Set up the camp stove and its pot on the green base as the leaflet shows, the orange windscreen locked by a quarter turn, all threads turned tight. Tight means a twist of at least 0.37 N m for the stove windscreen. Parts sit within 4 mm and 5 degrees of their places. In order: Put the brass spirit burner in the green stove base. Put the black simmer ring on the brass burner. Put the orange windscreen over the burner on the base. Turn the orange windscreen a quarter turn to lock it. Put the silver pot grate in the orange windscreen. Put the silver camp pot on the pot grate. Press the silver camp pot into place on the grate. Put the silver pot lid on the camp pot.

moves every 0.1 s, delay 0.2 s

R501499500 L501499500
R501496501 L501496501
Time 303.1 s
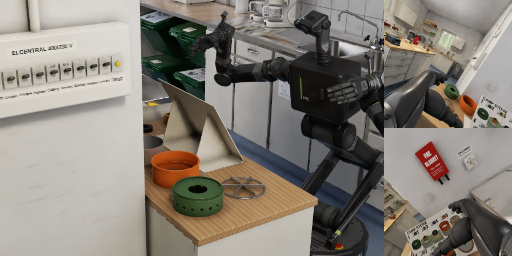C522 R521659871505533406400495493096t515488623i521606624m504606625r487607622l472604602e548712959 L632668755406531512519523595096t515512623i521394624m504394625r487393622l472396602e713731763

R502489502e504488505 L502489502e506489503
R503479502499500501500e507478509 L503480502499500501500e509480506
R503471502e509468511 L503472502e510472506
R502472501e508465512 L502472501e508470504
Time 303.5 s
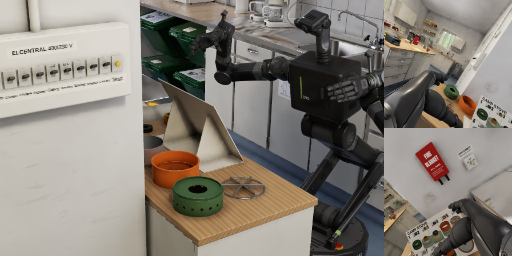C522 R521654871505532405400494493096t515488623i521606624m504606625r487607622l472604602e549707961 L633662755405531511519524595096t515512623i521394624m504394625r487393622l472396602e715726763

R501472501e508465511 L501472500e507470504
R500476500e507469509 L500476499e505474505
R499479499e506472507 L499479499e504477505
R499481499e506474506 L499481499e503479505
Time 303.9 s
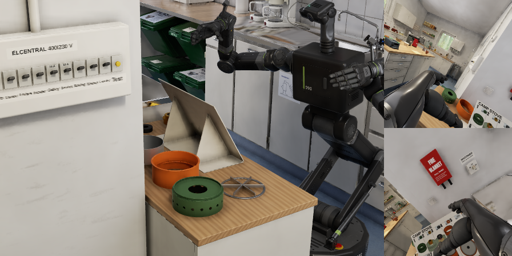C522 R521643871505532405400494493096t515488623i521606624m504606625r487607622l472604602e552694965 L633652756406531511519524595096t515512623i521394624m504394625r487393622l472396602e718715765

R499481499e506475506 L500481499e503480505
R499481499e505474506 L500481499e503480505
R499483499e505475506 L499483499e503480505
R499487498501500499500e505480504 L498488499501500499500e503484507
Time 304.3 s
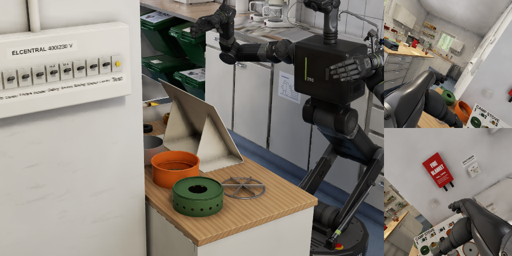C522 R521636871505532406400494493096t515488623i521606624m504606625r487607622l472604602e555683968 L633645755405531511519524595096t515512623i521394624m504394625r487393622l472396602e720706767

R499494498e503489502 L498495498e502492506
hold
hold
hold
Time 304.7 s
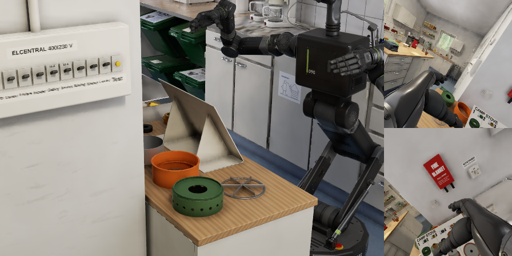C522 R521634871505533406400495493096t515488623i521606624m504606625r487607622l472604602e556678969 L632642755406531512519523595096t515512623i521394624m504394625r487393622l472396602e720703769

hold
hold
R500499500 B501500497
B503498489
B507496478
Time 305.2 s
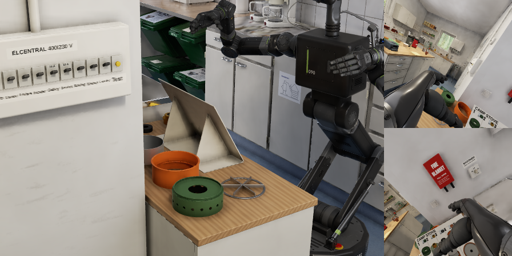C522 R521634871505533406400495493096t515488623i521606624m504606625r487607622l472604602e556678969 L632642755406531512519523595096t515512623i521394624m504394625r487393622l472396602e720702769

B511494466
B515492454
B518490444
B520489436
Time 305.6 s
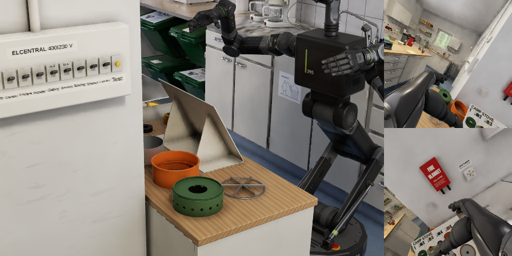C522 R516633883496533406400495502096t515488623i521606624m504606625r487607622l472604602e560678978 L616642757407531520528523593096t515512623i521394624m504394625r487393622l472396602e705702763

B522488429
B523487424
B525486420
B525485419
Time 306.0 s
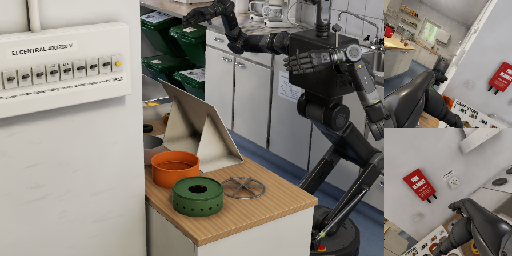C522 R509634906480533408402495519096t515488623i521606624m504606625r487607622l472604602e571678994 L586642765412531536544523587096t515512623i521394624m504394625r487393622l472396602e670702754

B525485420
B524486423
B523487426
B521488432
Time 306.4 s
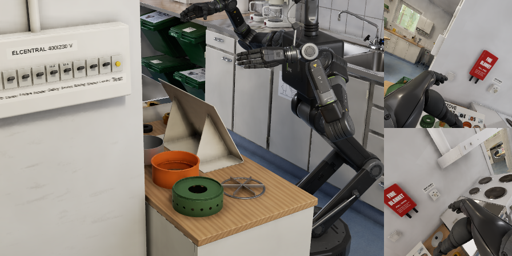C522 R507634939459533415409495542096t515488623i521606624m504606625r487607622l472604602e587678999 L549642784423531556563523574096t515512623i521394624m504394625r487393622l472396602e628702754

B518490441
B515492451
B512493461
B509495472
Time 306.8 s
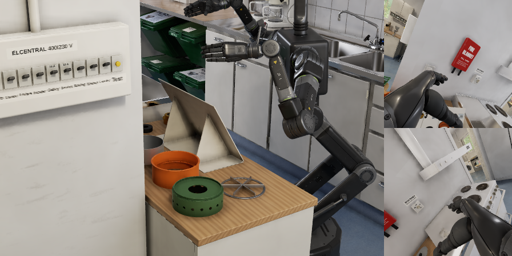C522 R511634968442533425420495560096t515488623i521606624m504606625r487607622l472604602e602678999 L520642808436532570577523560096t515512623i521394624m504394625r487393622l472396602e597702760

B505497484
hold
hold
hold
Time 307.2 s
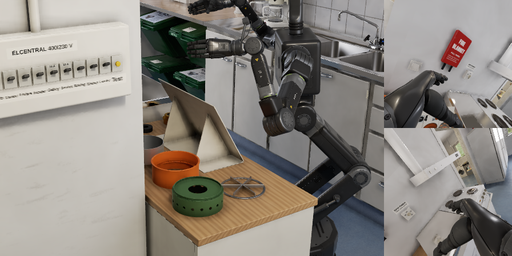C522 R513634976438533429423495564096t515488623i521606624m504606625r487607622l472604602e607678999 L514642815440532574580523555096t515512623i521394624m504394625r487393622l472396602e587702764

hold
hold
hold
hold
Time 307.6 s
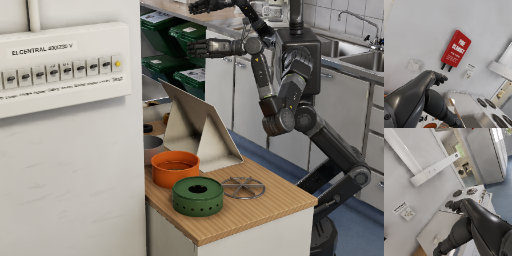C522 R514634975438533429423495564096t515488623i521606624m504606625r487607622l472604602e607678999 L514642815440531574580523556096t515512623i521394624m504394625r487393622l472396602e588702764

Li498500500m500512501r500507501l500501500
Li496500500m500543488r500533498l502518507
Li495500500m501558464r502561474l505549500
Lm502541455r502553453l507561474
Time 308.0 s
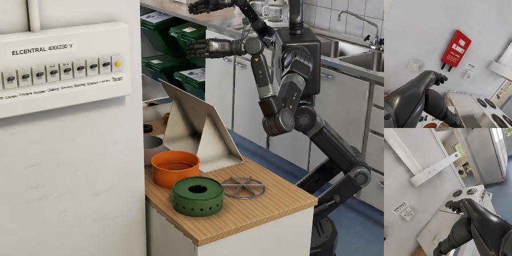C522 R514634975438533429423495564096t515488623i521606624m504606625r487607622l472604602e607678999 L514642815440531574580523556096t515512623i520394624m504403626r487399622l472398603e588702764

Li498500500m502517467r504527453l505541452
Lm501504487l503514463
Lm500502493r500501492l500500483
Lr500500498
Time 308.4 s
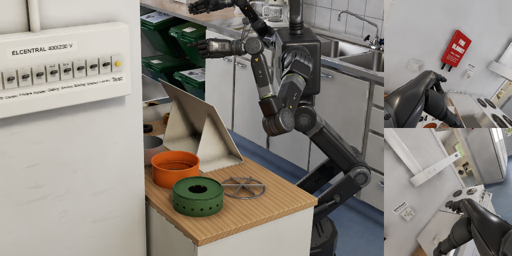C522 R514634975438533429423495564096t515488623i521606624m504606625r487607622l472604602e607678999 L514642815440531574580523556072t515512623i515395624m506456579r490460571l479462565e588702764

Lm500500497r500500498l500499497
L498501501501500499500r500500498
L495504503501500498500r500500498
L492507505502501496500r500500498
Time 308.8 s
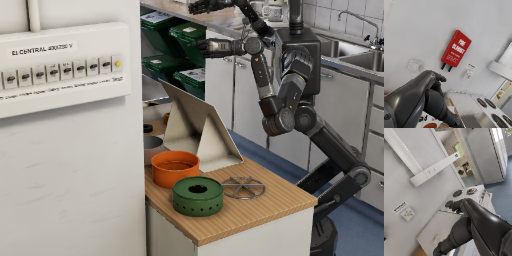C522 R514634975438533429423495564096t515488623i521606624m504606625r487607622l472604602e607678999 L514642815440531574580523556072t515512623i515394624m506457574r490460568l478461560e588702764

L488510507503501495500e492503505
L485513510505501493500e488504508
L482517515505501492500e486504509
L479520519505501490500
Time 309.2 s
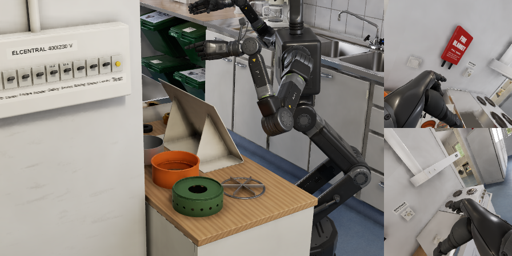C522 R514634975438533429423495564096t515488623i521606624m504606625r487607622l472604602e607678999 L511646817442532575582516556072t515512623i515394624m506456574r490460566l478461560e585703765

L477524523505501489500
L477526527505501488500
L477529531504501487500e480501514
L478532535503501486500e478498514
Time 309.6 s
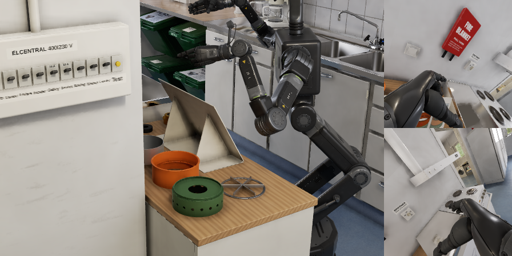C522 R514634975438533429423495564096t515488623i521606624m504606625r487607622l472604602e607678999 L501656827449534579584498555072t515512623i515394624m506456574r490460566l478461560e578704770

L479534538502500486500e477497515
L481536542500500486500e475497517
L483536544498500486500e475494519
L486538544497499487500e476493519
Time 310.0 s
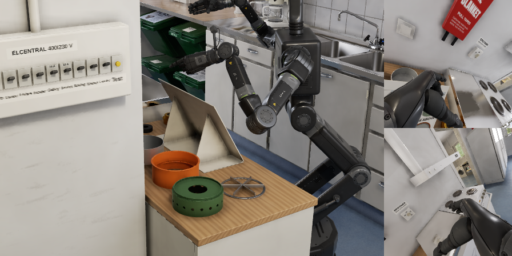C522 R514634975438533429423495564096t515488623i521606624m504606625r487607622l472604602e607678999 L494668840456540581583482554072t515512623i515394624m506456574r490460566l478461560e569703776

L489539544495498488500e476491520
L492539542493498490500e475489521
L494537540491497491500e476488520
L496538536490496493500e477487520
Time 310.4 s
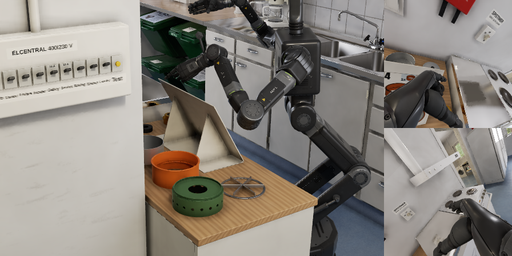C522 R514634976438533429423495564096t515488623i521606624m504606625r487607622l472604602e607678999 L488684858463551578578471556072t515512623i515394624m506456574r490460566l478461560e559700784

L497535531490496495500e479486519
L498534526489496497500e481486519
L499530520488496498500e483485518
L500528515488496500500e485485517
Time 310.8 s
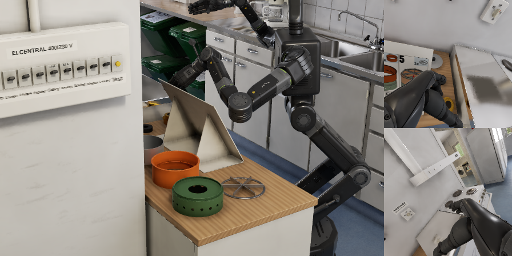C522 R514634976438533429423495564096t515488623i521606624m504606625r487607622l472604602e607678999 L486699872465564568572472564072t515512623i515394624m506456574r490460566l478461560e550695791

L499525512488496501500e486485516
L499521508489496503500e488486515
L498517505490496503500e489486513
L498514502491497504500e491488512
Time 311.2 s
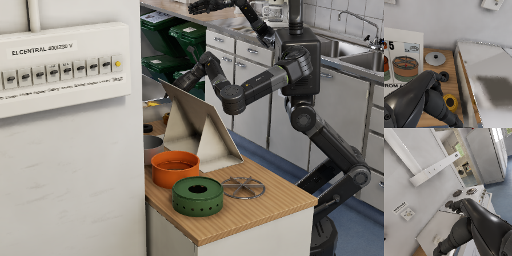C522 R514634976438533429423495564096t515488623i521606624m504606625r487607622l472604602e607678999 L486711878461574554568484571072t515512623i515394624m506456574r490460566l478461560e545689798

L498511501493497503500e493490510
L498508500494498503500e494491509
L498506499496498503500e496494506
L499503499497499502500e497496504
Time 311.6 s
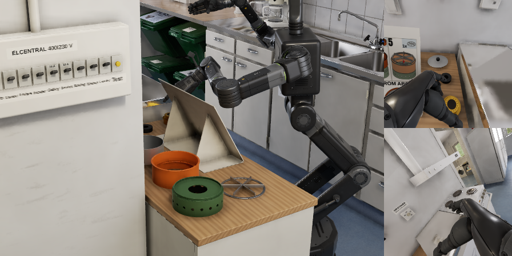C522 R514634976438533428423495564096t515488623i521606624m504606625r487607622l472604602e607678999 L484717879455578544565495576072t515512623i515394624m506456574r490460566l478461560e542685802

hold
hold
hold
hold
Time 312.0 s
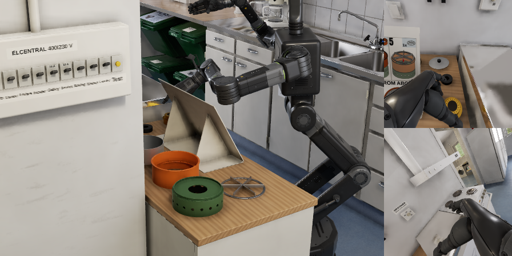C522 R514634976438533428423495564096t515488623i521606624m504606625r487607622l472604602e607678999 L484718879453579540564500576072t515512623i515394624m506456574r490460566l478461560e541684803

hold
L501499498
L501498498
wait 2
L501499499
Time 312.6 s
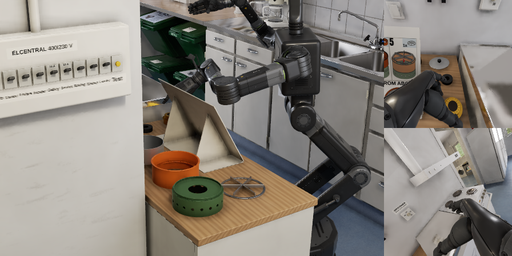C522 R514634976438533428423495564096t515488623i521606624m504606625r487607622l472604602e607678999 L484718878453579540564500576072t515512623i515394624m506456574r490460566l478461560e541684802

hold
Lt500498501i500502501
L501502499t500493502i500507502
L501504499t500488501i500512501
L500506499t500487500i500511500
L500506500t500491500i500508499
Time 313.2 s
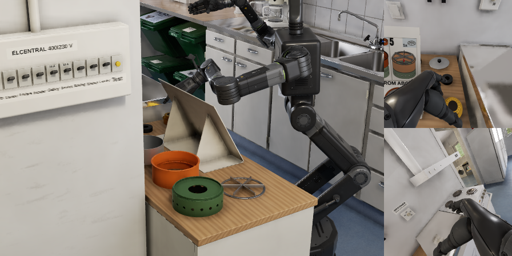C522 R514634976438533428423495564096t515488623i521606624m504606625r487607622l472604602e607678999 L484719878453579540564500576061t515506625i515403626m506456574r490460566l478461560e541684802

L500507500
L501506500i499505500
L500507499t500498498i500504500
L500507499t500502500i500505500
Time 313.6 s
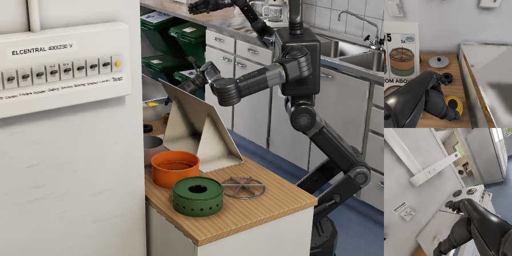C522 R514634976438533428423495564096t515488623i521606624m504606625r487607622l472604602e607678999 L484722879453579540564500576047t515496625i515412625m506456574r490460566l478461560e541686803

L500509500t500495500i501509500m500500498r500499498l501500498
L500509501500500501500t500497500i500499500m501500500r500499500l501500500
L500510500t500496500i500502500m501500500
L500509500t500499500i500495500m500500501r500500501l500500501e500502502
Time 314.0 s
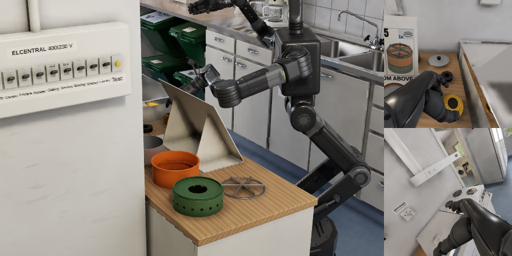C522 R514634976438533428423495564096t515488623i521606624m504606625r487607622l472604602e607678999 L483726879453579540564500576040t515493625i515419625m506456573r490460565l479461559e542688803

L499509500i500497500e500501503
L499510501
L498516502
L497521503
